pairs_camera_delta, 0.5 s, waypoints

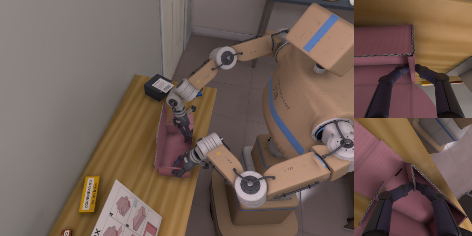R 44 86 1252, 22 73 65, 54 46 -70, 0, tips 0 -6 144, 0 7 146. L -10 225 1128, -56 49 67, -11 76 -64, 2, tips 0 9 145, 0 -10 145. Base. Camera 1067, 1 -64 -77

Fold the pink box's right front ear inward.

R: position x=-8 y=-15 z=+4 rotation rx=+7.0 ry=+9.6 rz=+26.1 grip=+30 thumb thumb_x=+0 thumb_y=-20 thumb_z=+1 index index_x=+0 index_y=+18 index_z=+0 | L: position x=+2 y=-1 z=+5 rotation rx=+0.2 ry=+0.6 rz=+0.1 grip=-2 thumb thumb_x=+0 thumb_y=-30 thumb_z=-19 index index_x=+0 index_y=+41 index_z=-30 | base forward=+0 left=+0 turn_left=+0.0
